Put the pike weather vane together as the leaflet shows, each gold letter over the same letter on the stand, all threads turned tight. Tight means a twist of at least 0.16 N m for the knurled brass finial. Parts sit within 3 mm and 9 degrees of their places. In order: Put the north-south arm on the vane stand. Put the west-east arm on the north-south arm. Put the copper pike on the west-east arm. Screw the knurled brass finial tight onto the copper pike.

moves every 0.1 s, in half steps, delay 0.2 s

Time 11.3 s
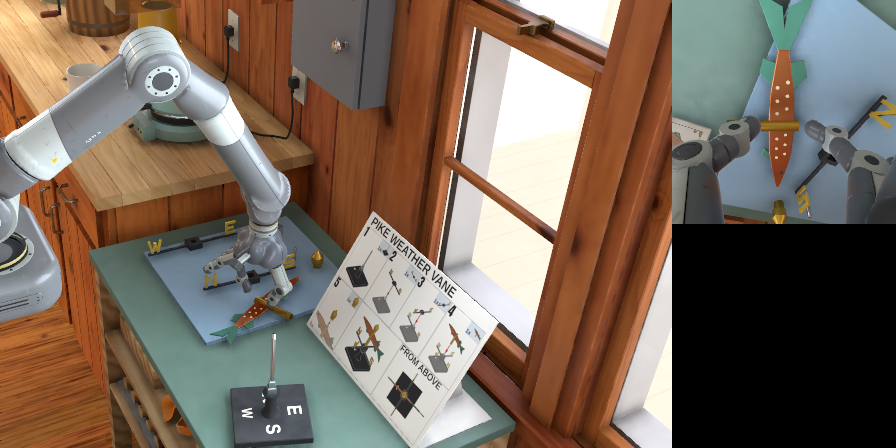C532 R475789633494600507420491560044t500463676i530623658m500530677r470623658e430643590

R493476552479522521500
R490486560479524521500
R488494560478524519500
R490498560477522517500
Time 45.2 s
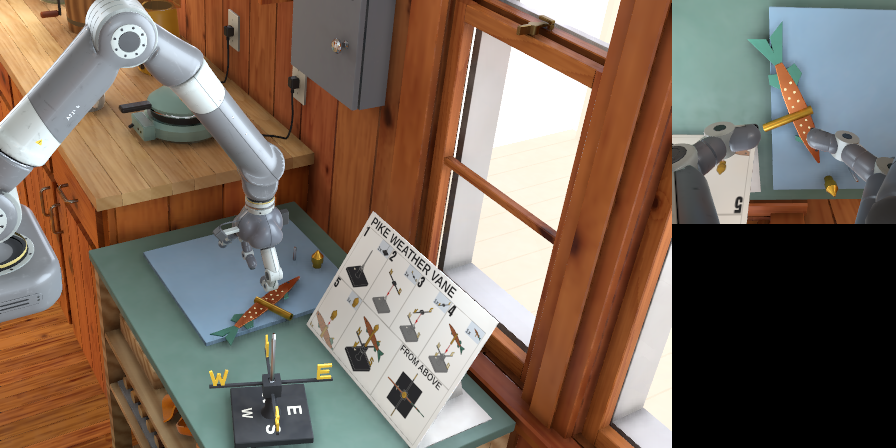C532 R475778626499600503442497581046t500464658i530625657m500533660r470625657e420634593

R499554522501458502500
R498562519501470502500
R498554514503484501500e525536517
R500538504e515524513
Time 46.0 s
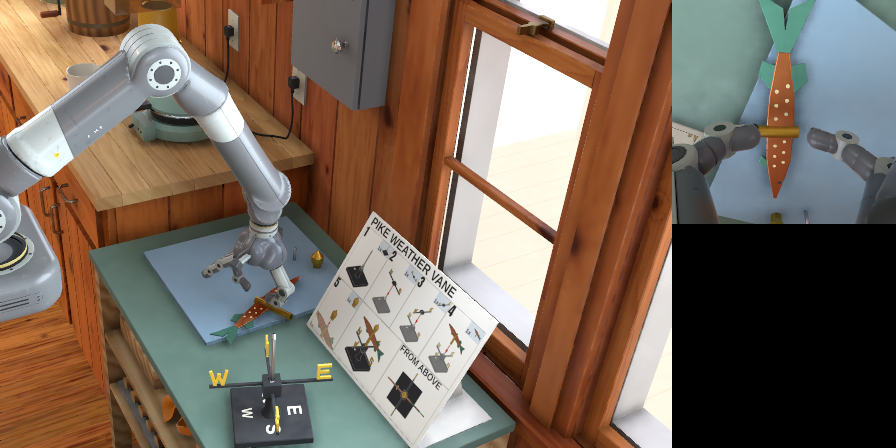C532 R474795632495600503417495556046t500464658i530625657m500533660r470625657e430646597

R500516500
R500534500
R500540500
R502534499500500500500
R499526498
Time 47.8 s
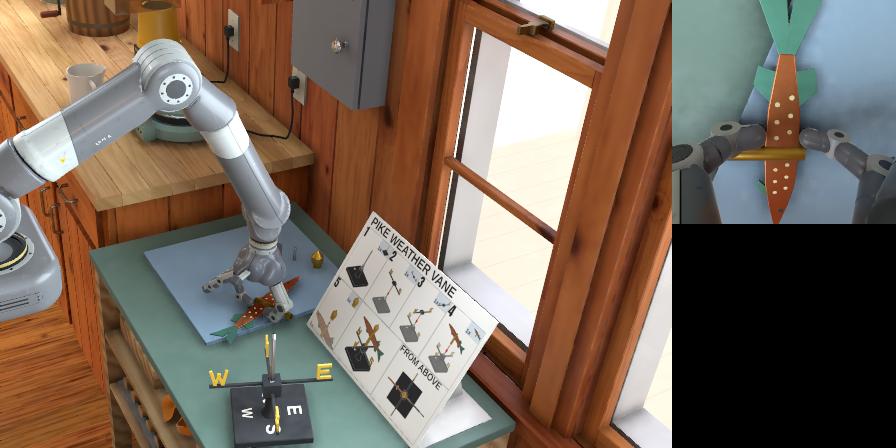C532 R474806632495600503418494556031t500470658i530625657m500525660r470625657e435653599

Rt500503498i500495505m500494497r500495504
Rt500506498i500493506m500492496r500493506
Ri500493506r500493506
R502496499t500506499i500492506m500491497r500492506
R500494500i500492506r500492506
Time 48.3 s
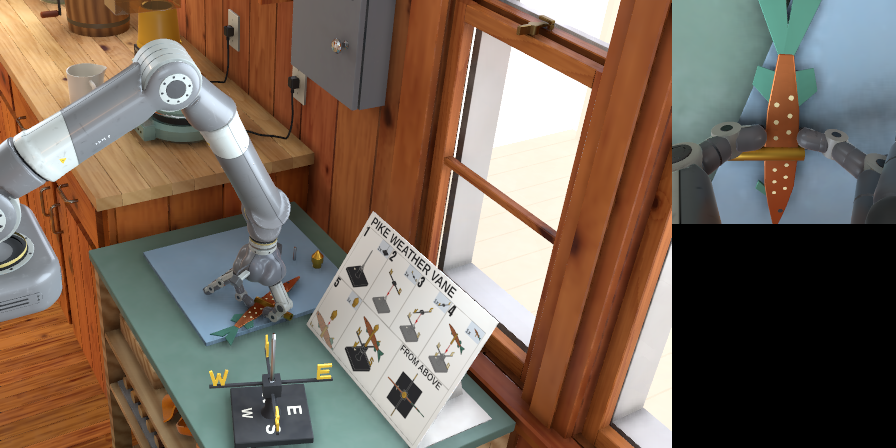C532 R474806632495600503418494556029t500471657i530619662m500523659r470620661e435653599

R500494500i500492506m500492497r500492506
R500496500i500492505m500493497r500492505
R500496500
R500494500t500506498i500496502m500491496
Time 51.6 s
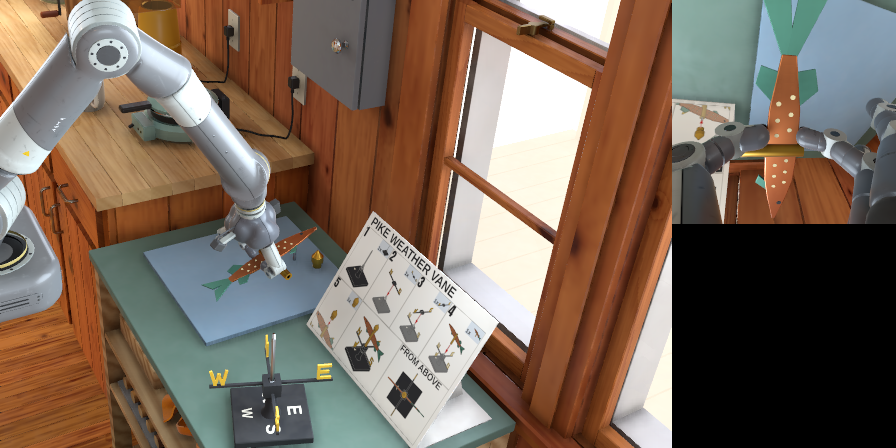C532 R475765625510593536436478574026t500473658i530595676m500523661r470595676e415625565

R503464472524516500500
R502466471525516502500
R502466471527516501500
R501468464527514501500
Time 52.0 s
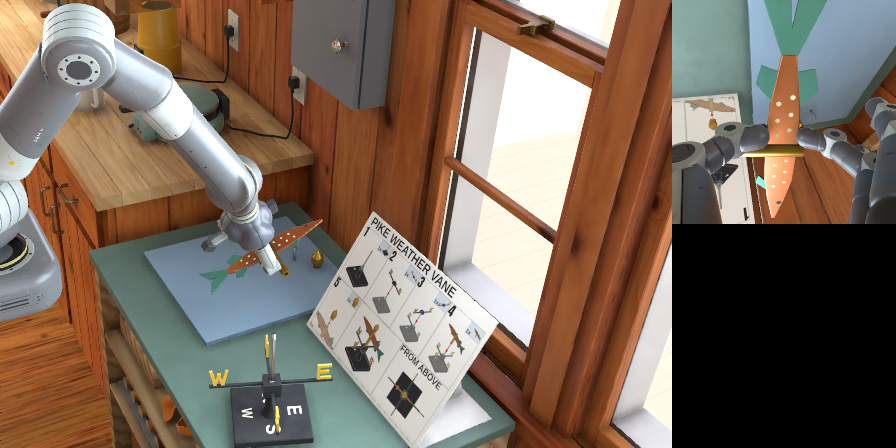C532 R475757619515585551446464576026t500473658i530595676m500523661r470595677e410624547

R502470462527514501500
R504472461528514503500
R503472454530516504500e470534406
R504470446536516506500
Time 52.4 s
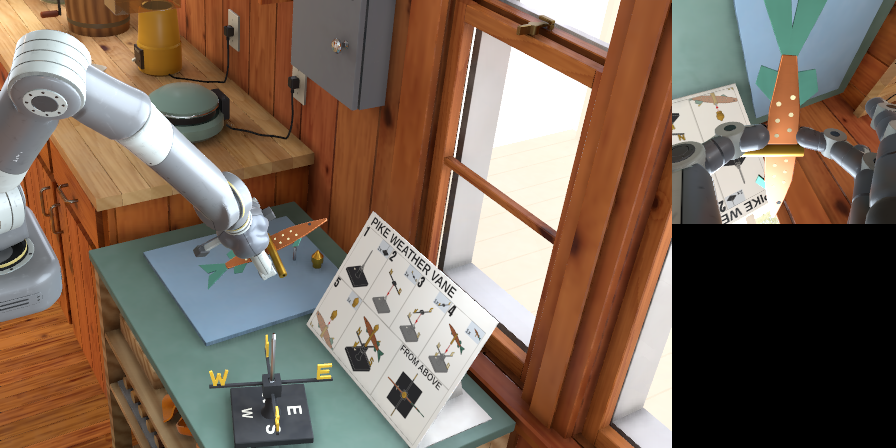C532 R476750611521574564456449574026t500473658i530595676m500523661r470595677e405629527

R504468437540518506500
R506468427545518508500
R505468421551518510500
R506468418553516511500
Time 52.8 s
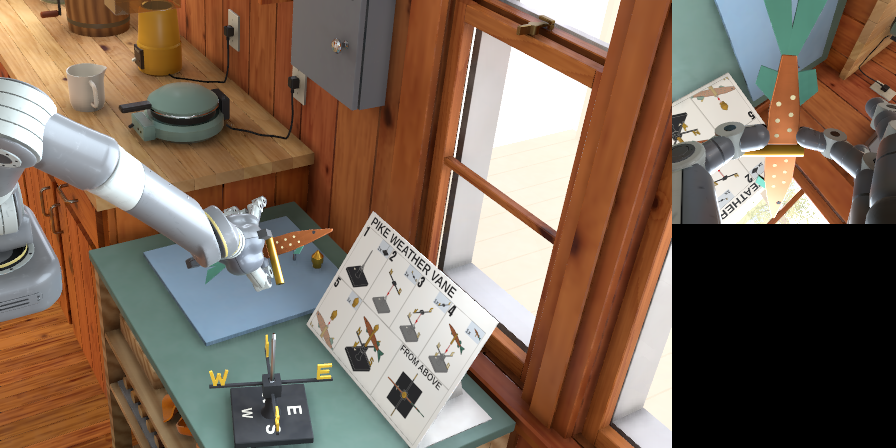C532 R477743598528554580469427560026t500473658i530595676m500523661r470595677e395640504

R506468418554514512500
R506472418555510514500
R506474418553508515500e477580449
R506474413551504516500
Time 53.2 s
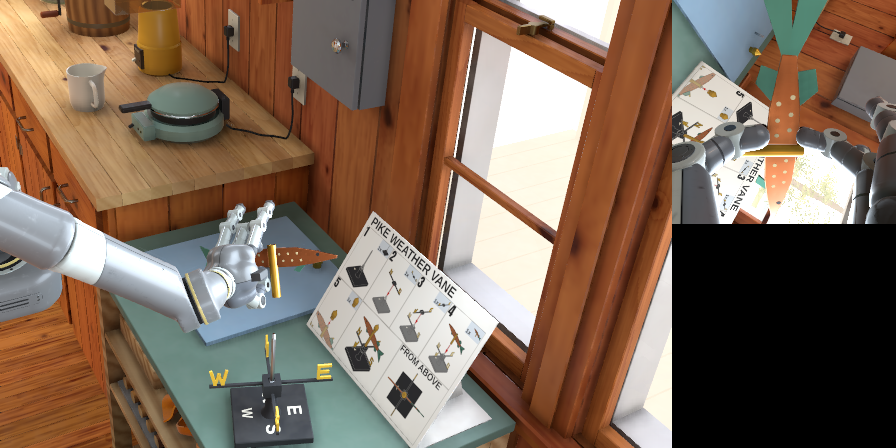C532 R479735580534521592482406528026t500473658i530595676m500523661r470595677e385658486

R508478413549502515500e492566468
R508492421535500508500e499552478
R507508435518500505500e500538487
R504518461507498501500
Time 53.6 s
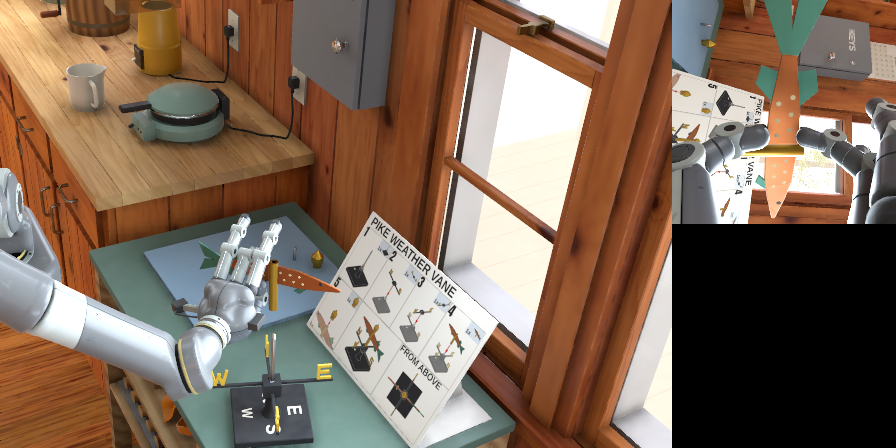C532 R481730561536493593493400496026t500473658i530595676m500523661r470595677e382672478

R501524484
R501518497500500500500
hold
hold
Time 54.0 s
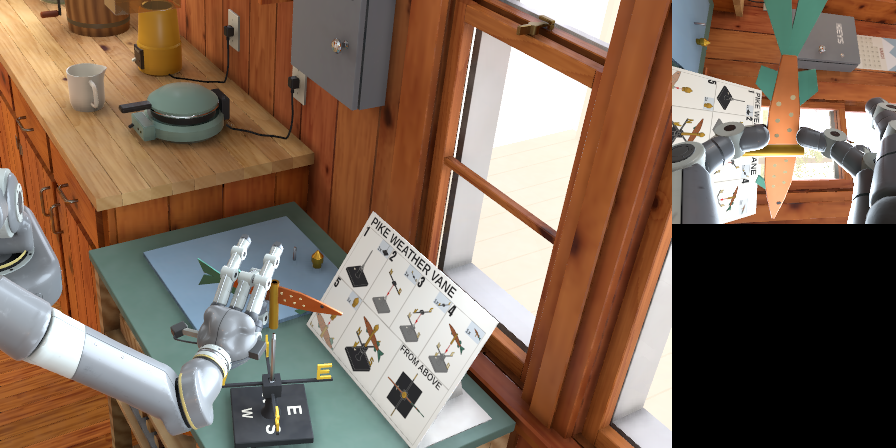C532 R481734555535490593494401492026t500473658i530595676m500523661r470595677e383677477

R501498502
hold
hold
R500510500498500501500
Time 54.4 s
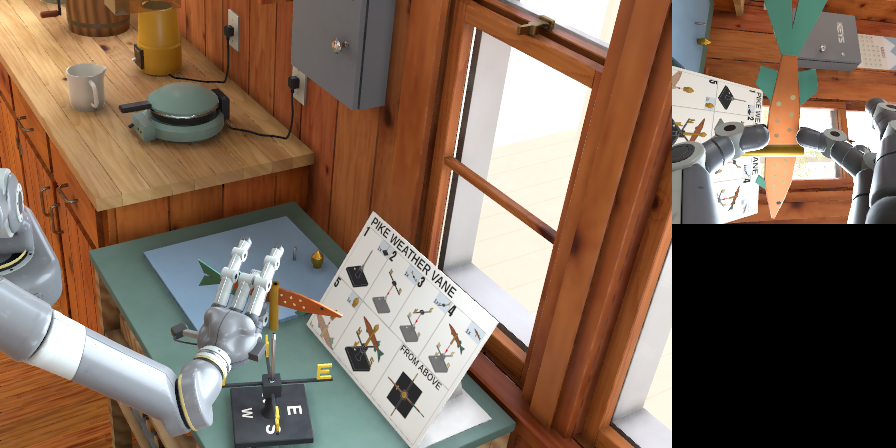C532 R481734555535490593494401492026t500473658i530595676m500523661r470595677e383677477

R503520501
R503522501
R501518502
R498518501
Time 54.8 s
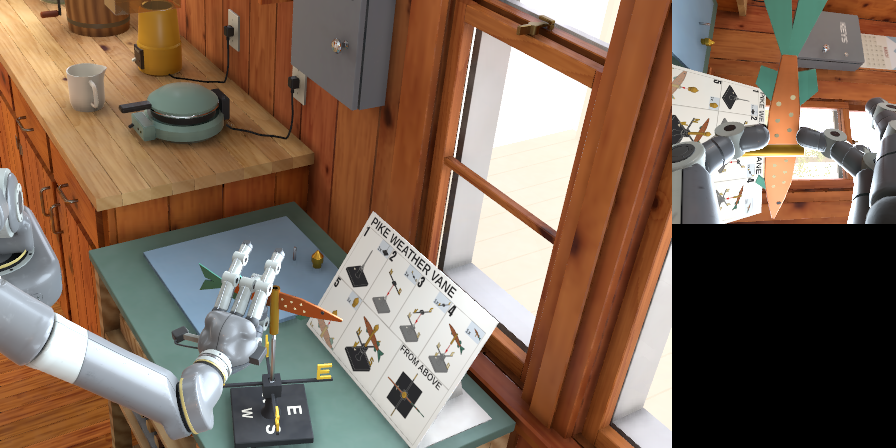C532 R482738555535491593494400493026t500473658i530595676m500523661r470595677e384679476

R500520500m500473483
R500528500
R500536500
R500546500
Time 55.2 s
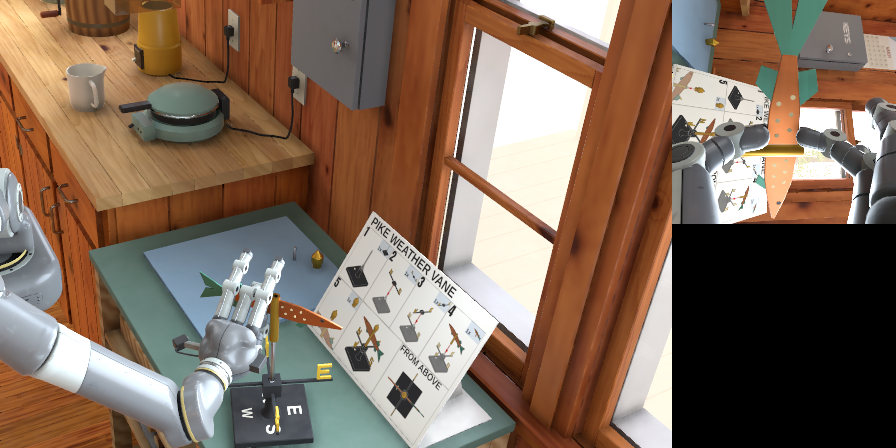C532 R482743555535491593494400493026t500473658i530595676m500523661r470595677e385683476

R500556500
R500560500498500501500
R500558500
R498550501e516534501
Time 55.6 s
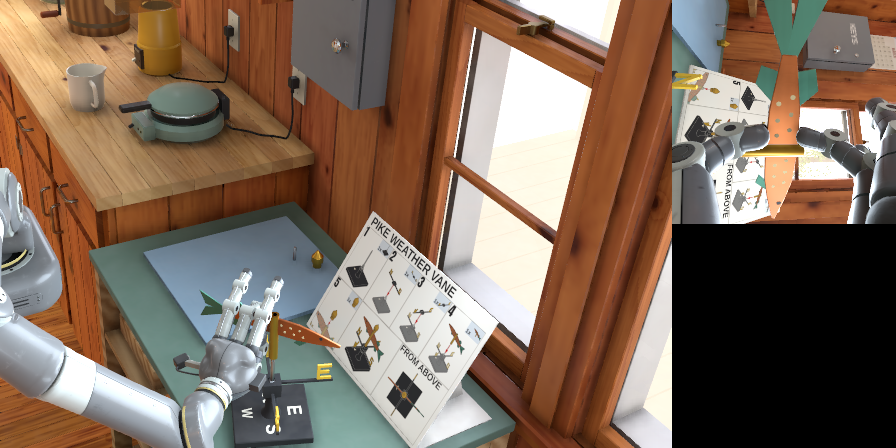C532 R482755555535491593494400493026t500473658i530595676m500523661r470595677e388693475

R500540500
R501528502
R498522501
hold
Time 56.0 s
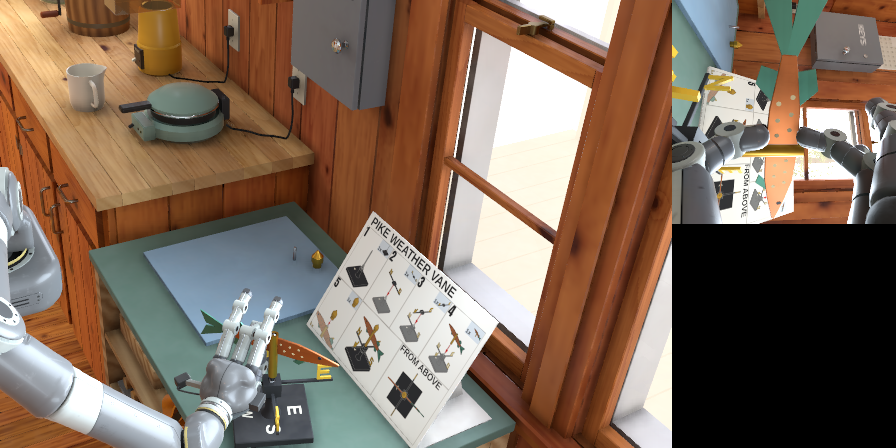C532 R482764555535491593494400493026t500473658i530595676m500523661r470595677e390700475

R500502500
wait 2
Rt500508497m500485493
Rt500499500m500499500
Rt500498500m500501500
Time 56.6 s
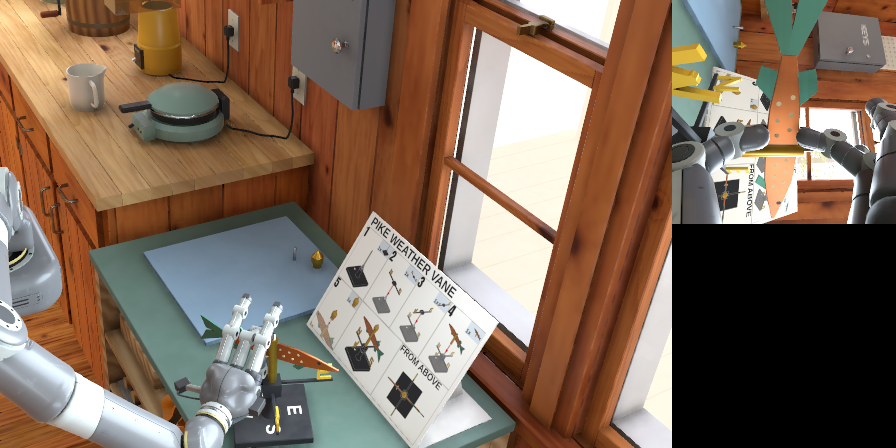C532 R482766555535492593494400493026t500473658i530595676m500523661r470595677e390701475

Rt500497500m500503500
Rt500496500m500505500
Rt500492500i500509496m500509500r500508496
Ri500517491m500509499r500517491
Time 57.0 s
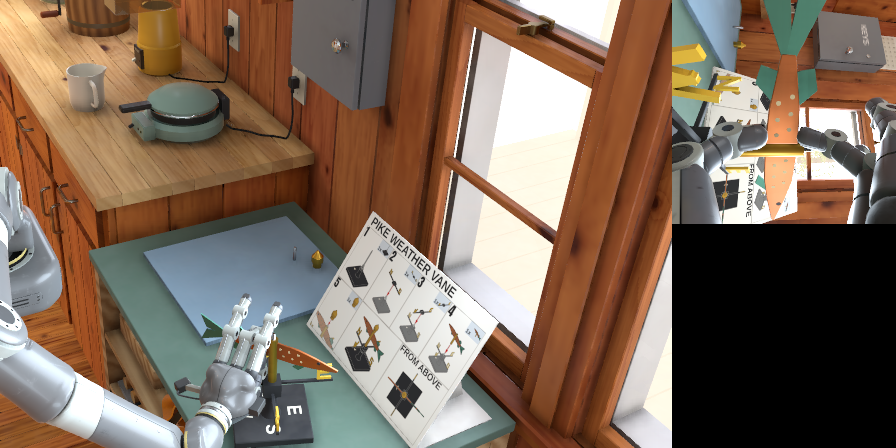C532 R482766555535492593494400493032t500470658i530595676m500525661r470595677e390701475

Rt500496500i500517490m500506499r500521487
Ri500516489r500517488
Ri500514490r500510492
Ri500510492r500509492
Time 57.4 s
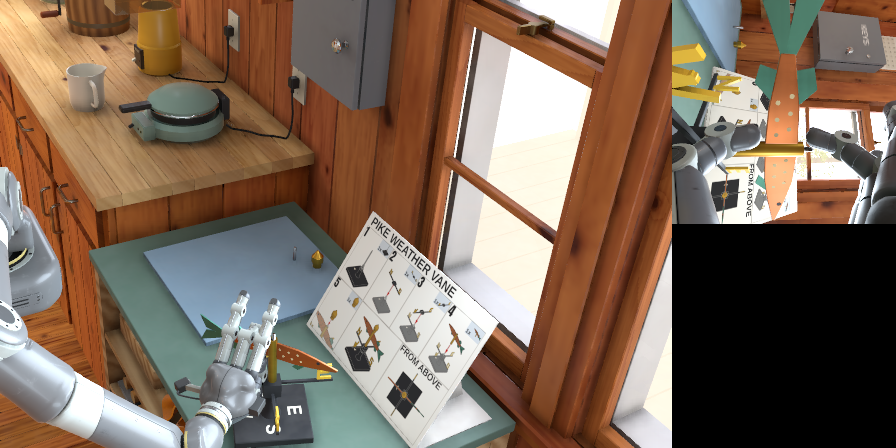C532 R482766555535492593494400493046t500464658i530614666m500533660r470615665e390701475

Ri500506495r500508493
Rr500505496
Rr500505496
Rr500502498
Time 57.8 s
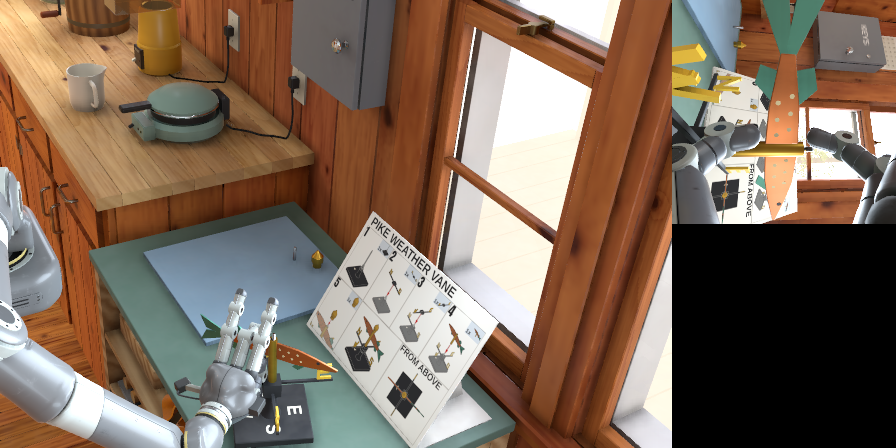C532 R482766555535492593494400493046t500464658i530624657m500534660r470623659e390701475

R496494491
R489486472r500502498
R487482462499498512500
R490482469498498534500
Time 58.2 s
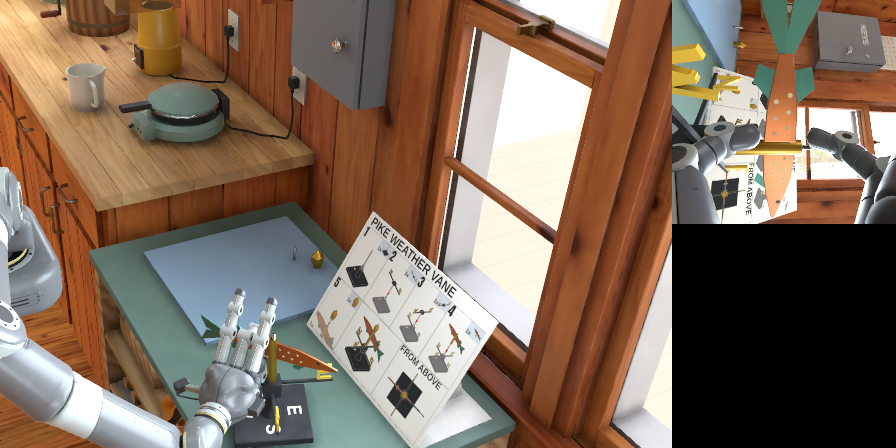C532 R481764552535492593494400493046t500464658i530625657m500534660r470622659e389699475

R495484480497500550500
R497488488494500553500
R498490492492502554500
R500490496493506556500
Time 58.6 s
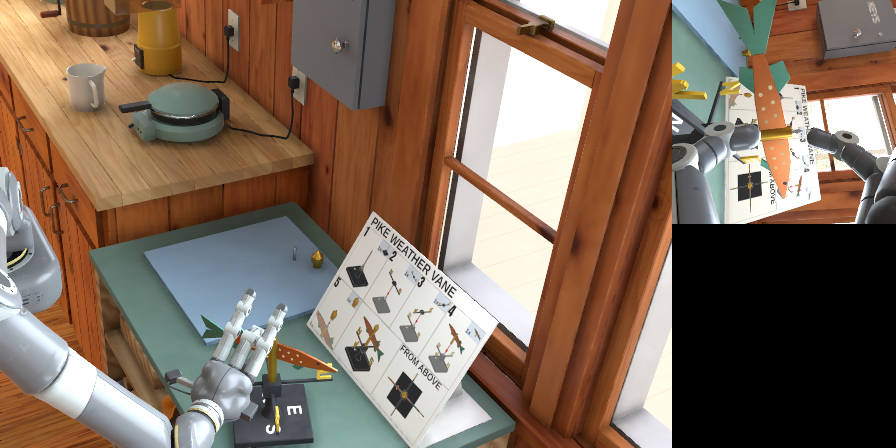C532 R479761547535506593527404496046t500464658i530625657m500534660r470623659e391681478

R500488496492508554500
R501488497494510553500
R504488498494514553500
R504490500491516553500
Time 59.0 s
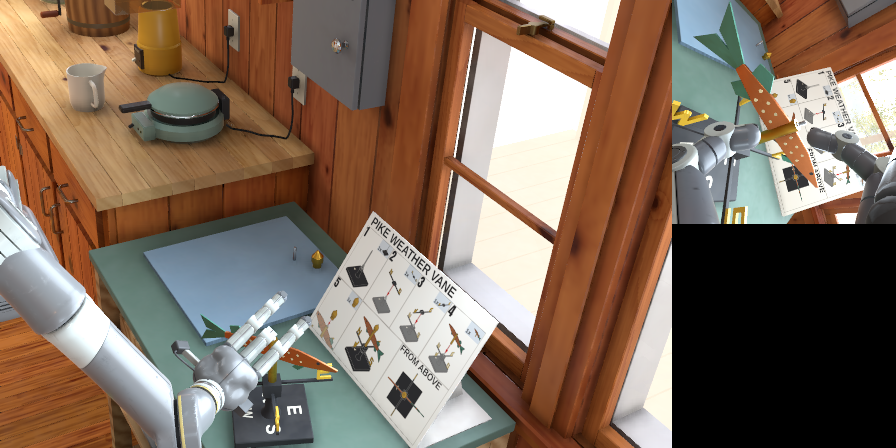C532 R479760546534526590565424498046t500464658i530625657m500534660r470623659e397662489

R503488503492516545500
R503490503493514538500
R503494501495512531500
R503496501495510522500
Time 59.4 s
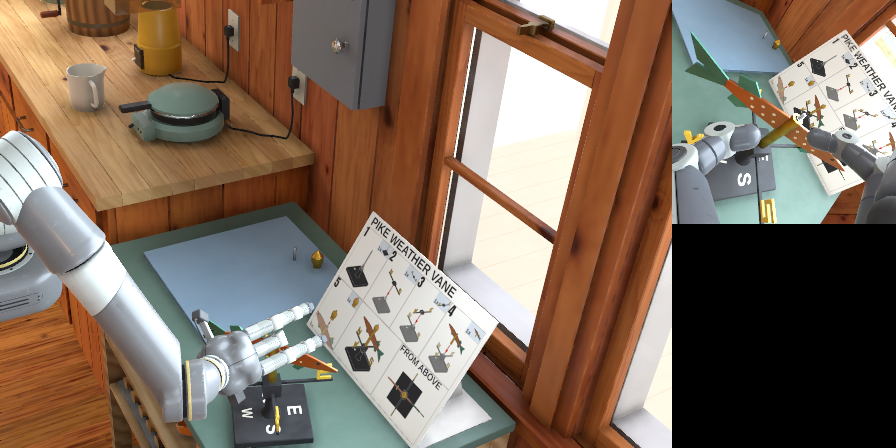C532 R480758546532543584587451492046t500464658i530625657m500534660r470623659e402648501

R501496502497506512500
hold
hold
hold
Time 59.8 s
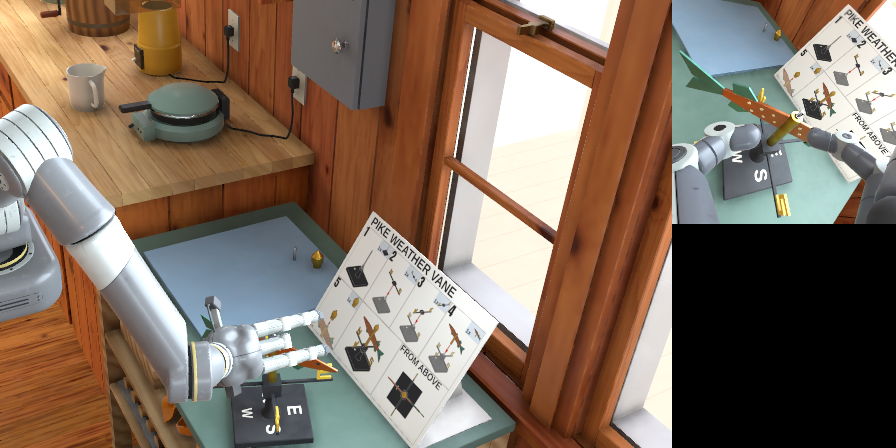C532 R480757546531549582591461488046t500464658i530625657m500534660r470623659e403643506

Rt500498502m500502502
Rt500490511m500514512
Rt500467519m500535518
Rt500452516m500542515
Rt500459507m500535506
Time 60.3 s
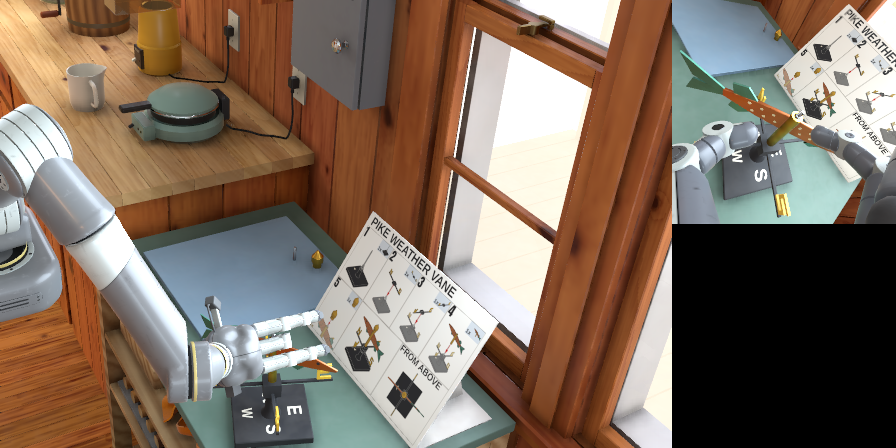C532 R480757546531548582591461489076t500452670i530625657m500551673r470623659e403644506

Rt500474499m500520500
Rt500488497m500511498
hold
hold
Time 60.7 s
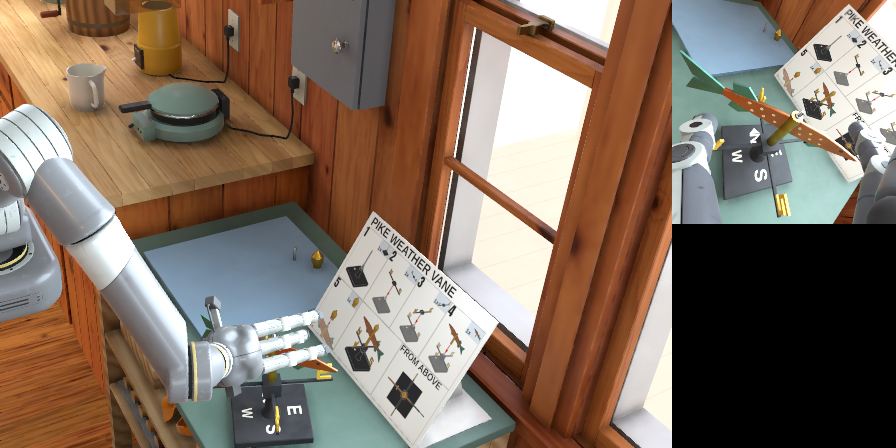C532 R480757546531548582591461489152t500410677i530625657m500587679r470623659e403644506

R500478496t500507500m500492500r500502498
R498458490500502504500t500511500m500488500
R498456492496510520500t500511500m500489500
R502464499493518536500t500509499m500489499
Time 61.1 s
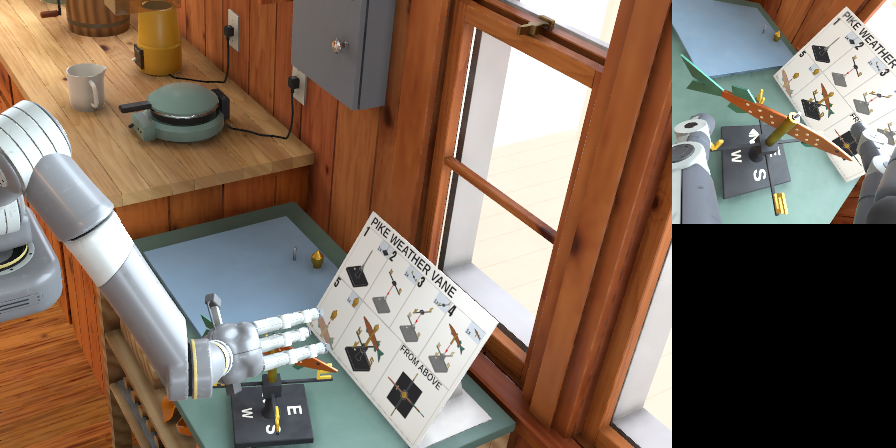C532 R480753545531549582592462488143t500415677i530625657m500581679r470623659e402640508

R506474508492526545500t500507499m500489499
R509484509490530546500t500506499m500489500
R509492509490530544500t500506499m500487500
R510496513489532543500t500507500m500487500
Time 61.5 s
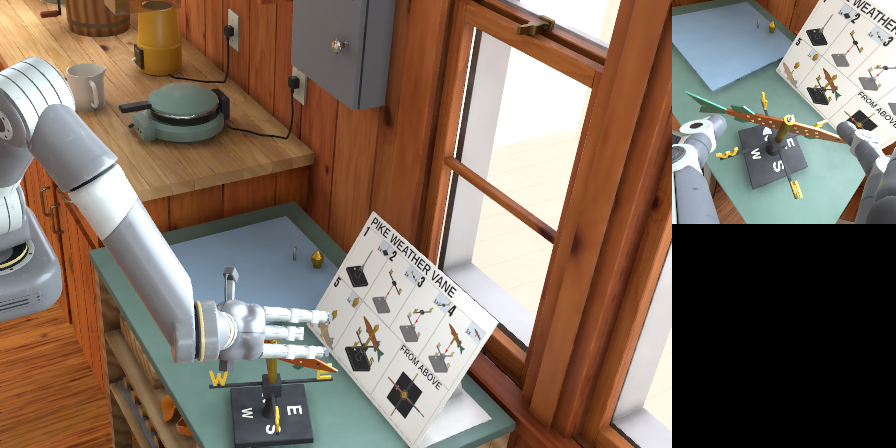C532 R481747545528563573595491471120t500425676i530625657m500568678r470622659e402630522

R509500516488536541500t500509500m500488500
R509502514486538542500t500509500m500488500
R510502513485538540500t500509500m500488500
R512502512485540535500t500509500m500488500
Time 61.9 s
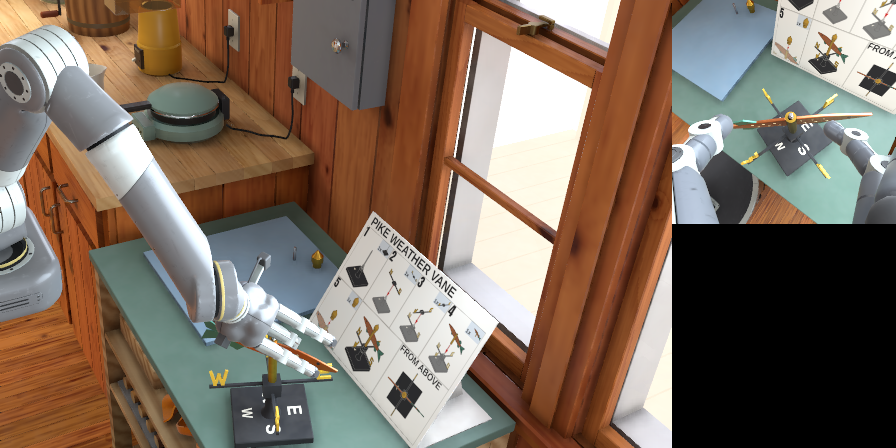C532 R483747548522577559582517446096t500433676i530625657m500552678r470622659e404624536

R509504514485542534500t500510500m500488500
R509504514484542532500t500510500m500488500
R508506512483544530500t500510500m500488500
R509508511483546530500t500511500m500489500
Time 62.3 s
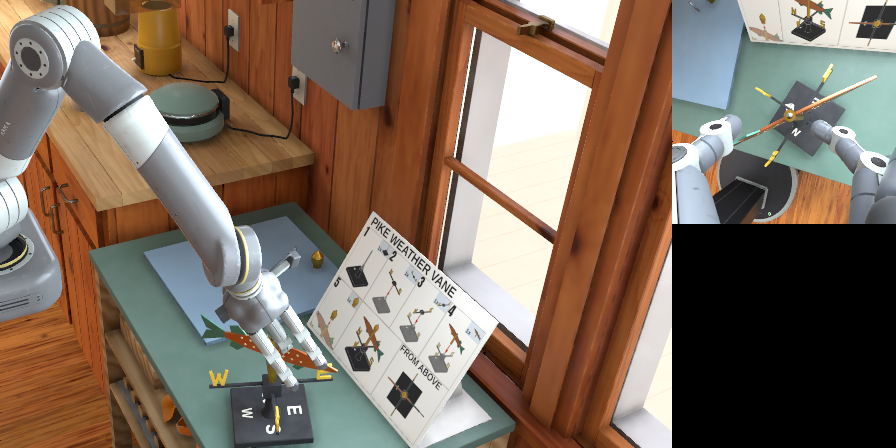C532 R485749550517588544555529421070t500444676i530625657m500537678r470622659e406621548

R507508510481546526500t500512500m500495500
R507510510479546525500t500512500m500496500
R504512509480548523500t500512500
R506512508478548519500t500512500
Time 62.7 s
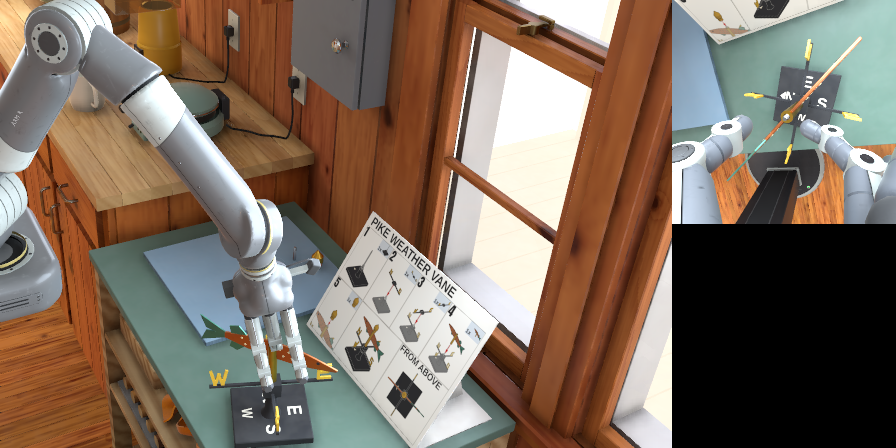C532 R486751552510596526517524405048t500457676i530625657m500528678r470622659e408621559

R503514507477548517500t500504500
R503516507478548515500t500503499i500498502m500493498r500501499
R503520505479542512500t500504500i500500499m500501500r500502498
R502524504484534508500t500505500m500502501
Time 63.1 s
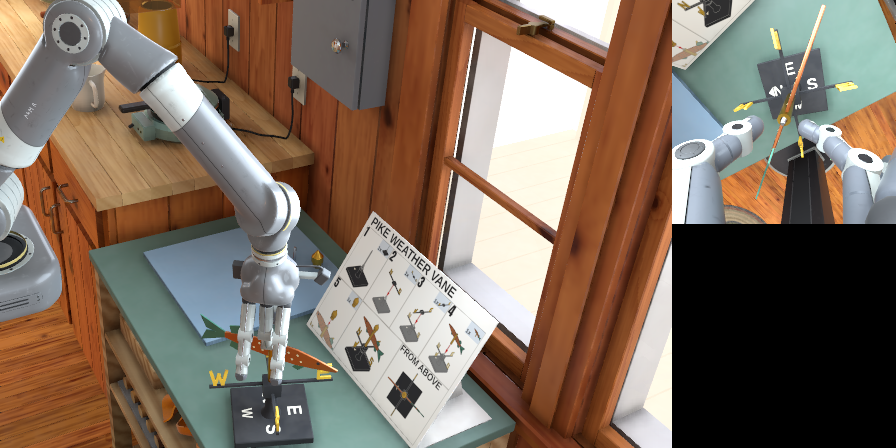C532 R487754553503600508478509403036t500465676i530624657m500525678r470622659e411623571

R502530504491518504500t500505500i500501499m500503501r500503497
R501530502496506502500t500503499i500502498m500494499
R500518500t500507498i500500499m500485496r500499500
Rt500507500i500504497m500496500r500504496
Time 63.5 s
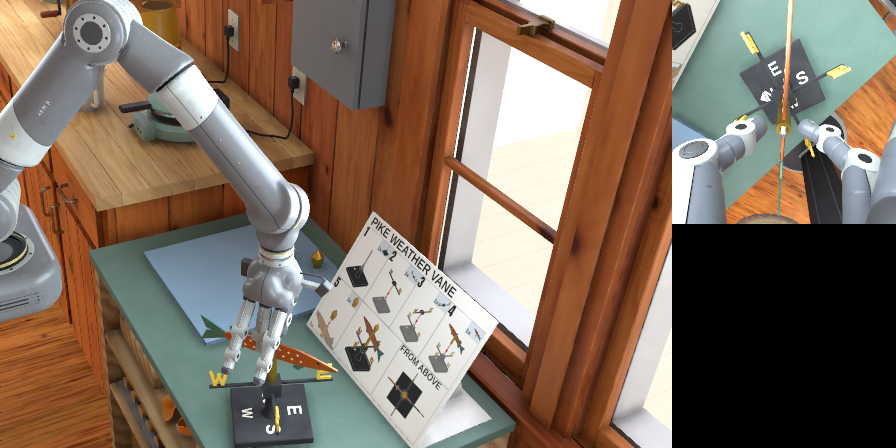C532 R487760553500600500462500407031t500470676i530621660m500525678r470621660e416626577

Rt500510501m500498502
R500500500t500499500i500506495m500499500r500506494
Rt500506497i500500499m500486495r500502498
Rt500512495i500495504m500477491r500498502
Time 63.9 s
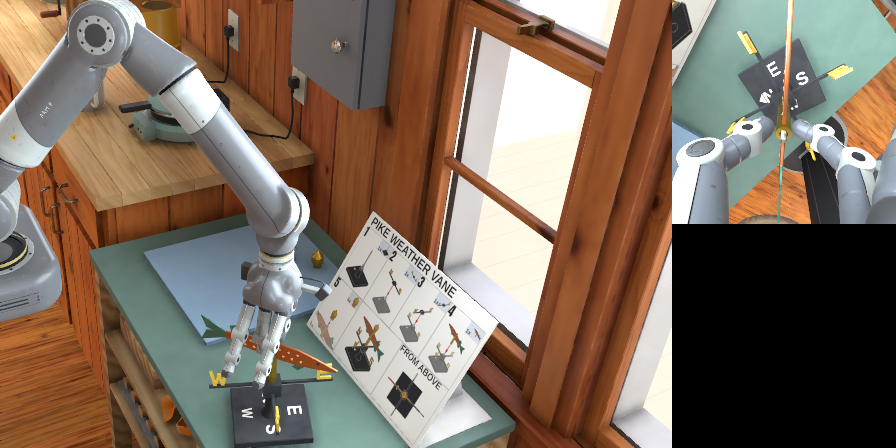C532 R487760553500600500462500407017t500478676i530623659m500518678r470619662e416627577

Rt500514496i500492506m500477491r500495504
Rt500512496i500492506r500494504
Ri500492506r500494504
Ri500492505r500494504
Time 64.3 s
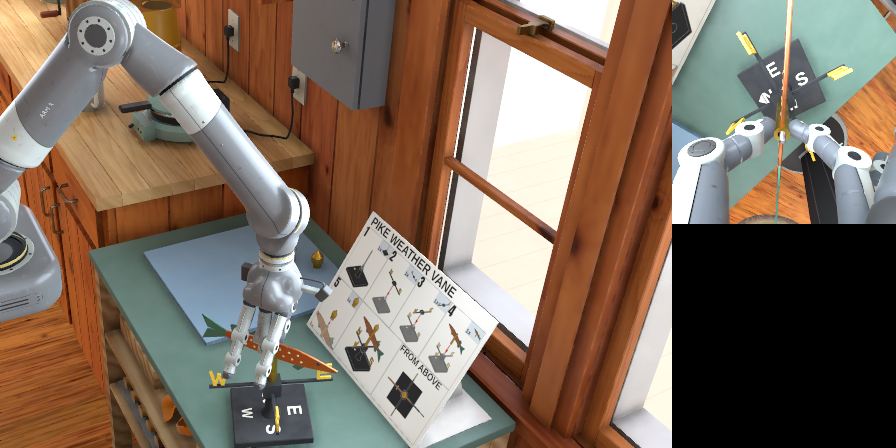C532 R487761553500600500462500407011t500480674i530617663m500514677r470615665e416627577

Ri500492505r500492505
Ri500492505
R498500501500494500500i500492505r500494503
R498500501500472500500i500492505r500496502
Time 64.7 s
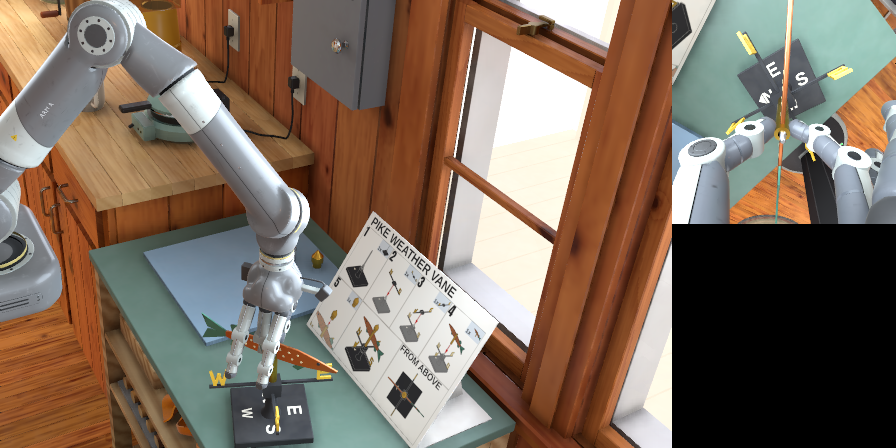C532 R487760553500600500462500407011t500480674i530606671m500514677r470605672e416627577

R500500500500446500500i500494503r500496502
R501500502500420500500r500495502
R499500503500400500500
R498500501501394502500i500498501r500496502
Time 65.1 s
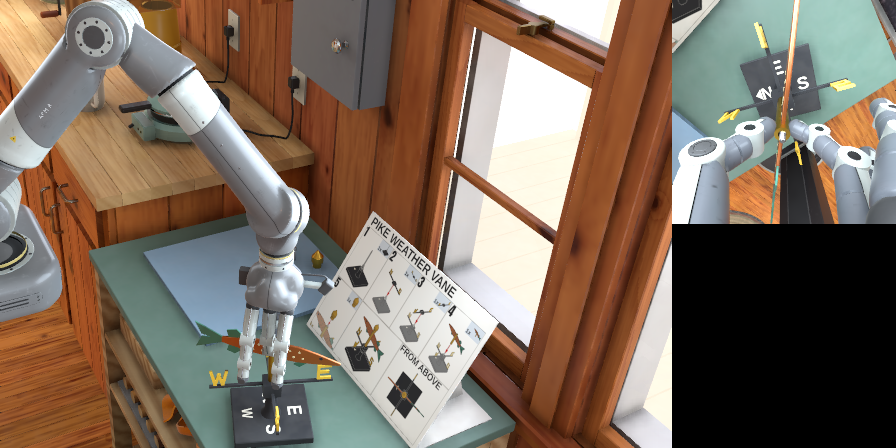C532 R487761553500600499501499400011t500480674i530597675m500514677r470599674e416626573

R498500501501394502500
R498500501500394500500
R498500501500394500500
R498500501501394502500
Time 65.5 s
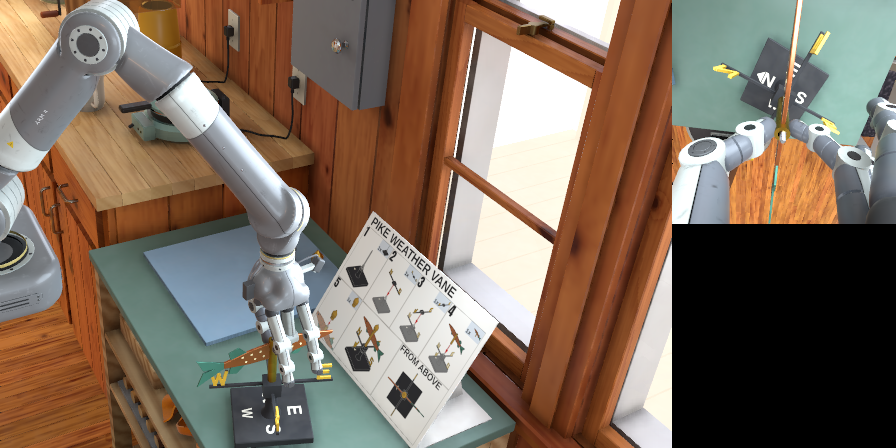C532 R488761553500600499574499433011t500480674i530596676m500514677r470596676e415625566

R497500499501396502500e496500462
R497500499500412500500
R497500499500434500500
R497500499501464502500
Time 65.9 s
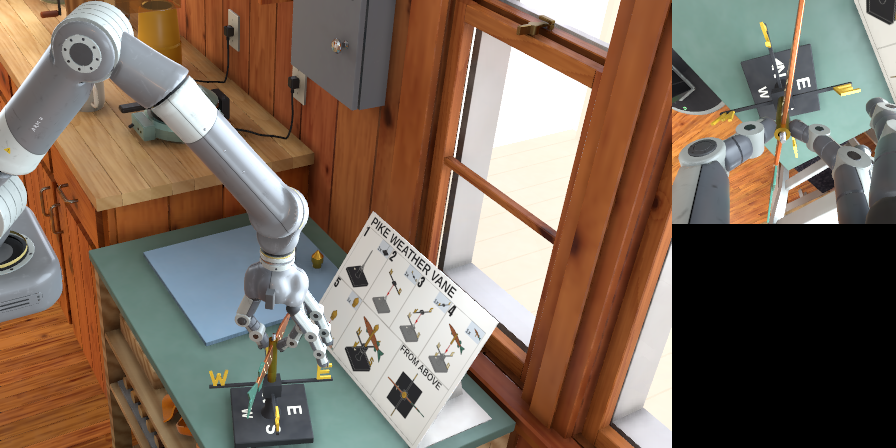C532 R488760553501600500600499503011t500480674i530595676m500514677r470595676e414625559

R497500499501488502500
hold
hold
Rt500508497i500499500m500484493r500499500
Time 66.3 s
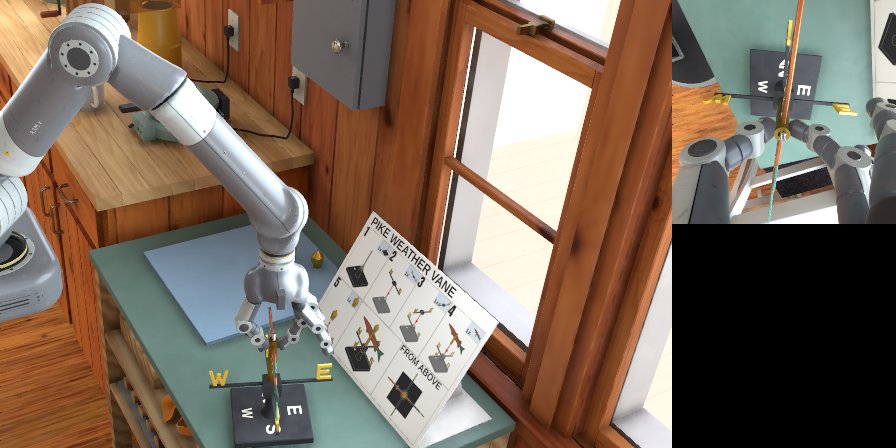C532 R488760554500600500598500520011t500480674i530595676m500514677r470595676e414625558

Rt500503499i500499500m500494498r500499500
Rt500499500i500501500m500501500r500501500
Rt500498500i500501500m500502500r500501500
Rt500496500m500502500
Rt500495500m500503500
Rt500494501i500514492m500509500r500514492
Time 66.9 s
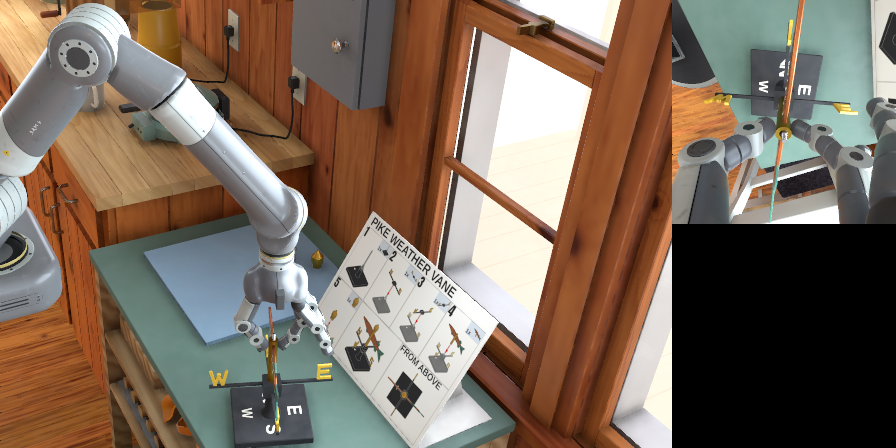C532 R487760553500600500598500520016t500478675i530596676m500517678r470596676e414625558

Rt500496501i500521487m500509500r500521487
Ri500520487m500506500r500520487
Ri500515489r500515489
Rt500499500i500509492r500510492
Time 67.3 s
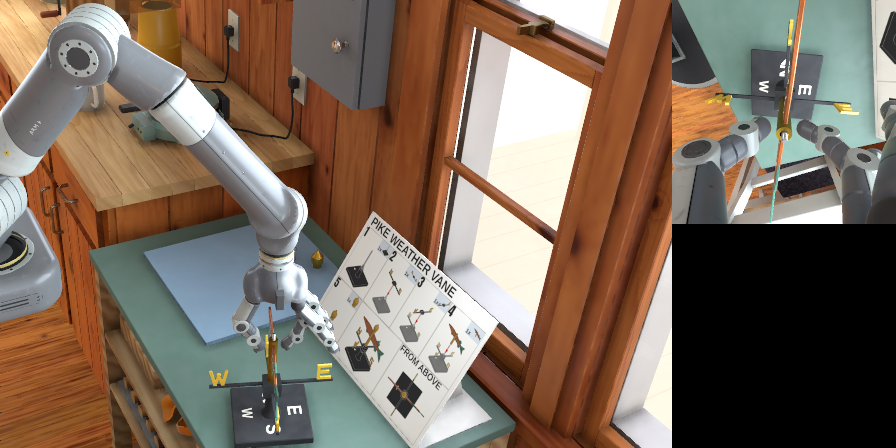C532 R487761553500600500598500519030t500473675i530614665m500526678r470614665e414625558

Ri500506495
hold
hold
R501482511t500493500m500506500r500501499
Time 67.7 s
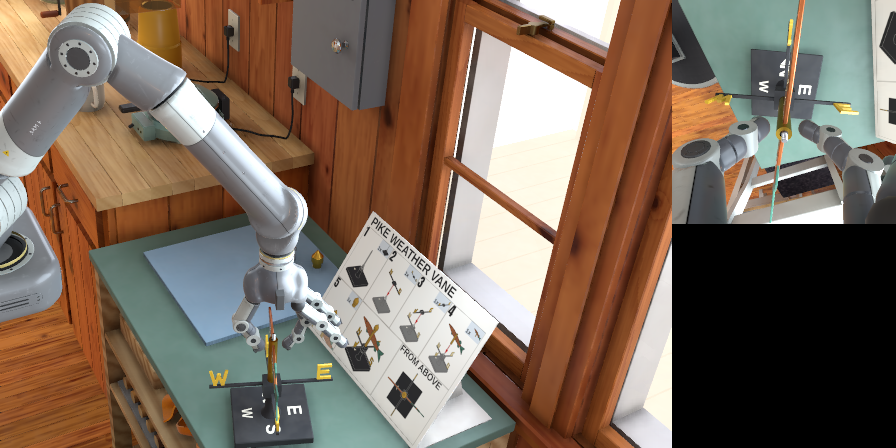C532 R487761553500600500598500519031t500472675i530624657m500527678r470623658e414625558

R504464527
R503462558500494500500
R501474588500486500500
R498490600500476500500
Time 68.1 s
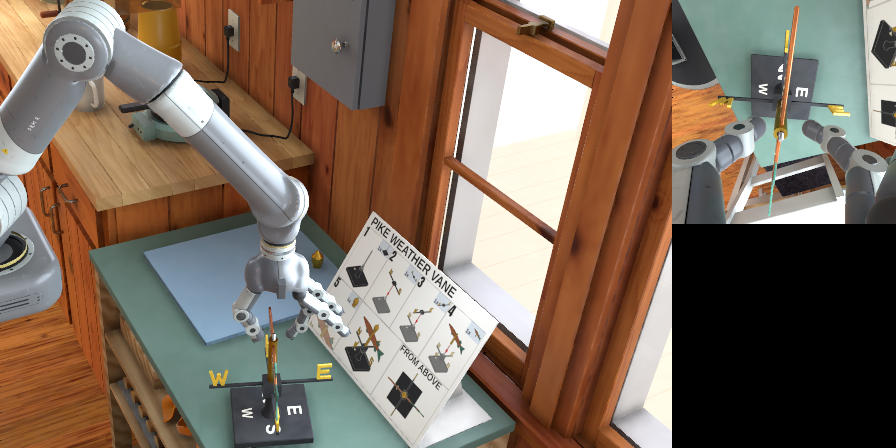C532 R488755560500600500598500521043t500466675i530624657m500532678r470624657e411623561

R495500599500468500500
R491508595500464500500
R490512593500462500500
R490514593500462500500
